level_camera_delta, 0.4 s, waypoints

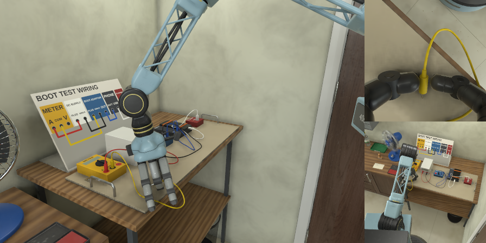R -68 435 688, 23 97 2, 16 -2 -99, 13, tips 0 -19 158, 30 124 157, 0 17 160, -30 125 157. Base. Camera 452, 0 32 95, 100 0 0

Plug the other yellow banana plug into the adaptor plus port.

R500500500500500500487t500506500i500500501m500493500r500500500 B500500500
